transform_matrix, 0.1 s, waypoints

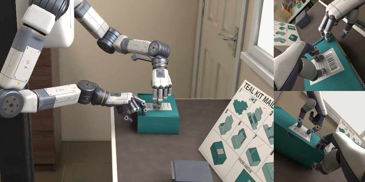R 376 -114 66, 58 -4 -81, 81 -4 58, 45, tips 15 17 124, 24 77 125, 7 79 125, -10 40 66, -21 39 59. L 462 -41 90, 0 -3 -100, 2 100 -3, 26, tips 14 -27 125, 24 -67 126, 6 -67 126, -10 -40 66, -21 -39 59. Base. Camera 240 -1583 720, 9 93 -35, 100 -8 3
right matrix: 0.058 0.813 0.579 0.376 0.998 -0.043 -0.039 -0.114 -0.007 0.580 -0.815 0.066; gripper: 0.045; thumb: 0.015 0.017 0.124; index: 0.024 0.077 0.125; middle: 0.007 0.079 0.125; ring: -0.010 0.040 0.066; little: -0.021 0.039 0.059
left matrix: -1.000 0.017 0.003 0.462 0.017 0.999 -0.028 -0.041 -0.004 -0.028 -1.000 0.090; gripper: 0.026; thumb: 0.014 -0.027 0.125; index: 0.024 -0.067 0.126; middle: 0.006 -0.067 0.126; ring: -0.010 -0.040 0.066; little: -0.021 -0.039 0.059
base: 0.000 0.000 0.000

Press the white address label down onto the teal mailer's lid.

right matrix: 0.057 0.822 0.567 0.377 0.998 -0.044 -0.038 -0.114 -0.006 0.568 -0.823 0.059; gripper: 0.044; thumb: 0.015 0.018 0.125; index: 0.024 0.076 0.125; middle: 0.007 0.077 0.125; little: -0.022 0.039 0.059
left matrix: -1.000 0.014 -0.002 0.447 0.014 0.999 -0.029 -0.040 0.001 -0.029 -1.000 0.085; thumb: 0.015 -0.027 0.125; middle: 0.007 -0.067 0.125
